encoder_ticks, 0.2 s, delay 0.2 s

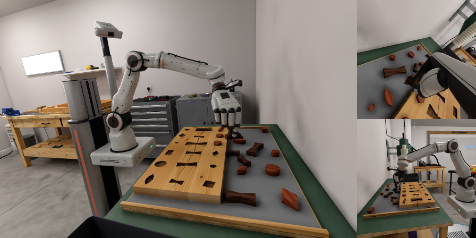R joints -2 23 87 -63 73 71, 708 -106 93, 4 -4 -100, 34 -94 5, 1, tips 21 50 176, 23 79 178, 9 64 89, -15 61 80, -31 60 72. Torso joints 394. Base. Camera 727 -876 369, -31 92 -25, 95 29 -10
2025,2311,3042,1329,2880,2850,1,21,50,176,23,79,178,9,64,89,-15,61,80,-31,60,72,394,0,0,2048

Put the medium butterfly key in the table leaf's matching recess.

2078,2213,3176,1316,2918,2912,0,22,62,172,25,68,174,9,64,89,-14,61,80,-31,59,72,394,0,0,2048
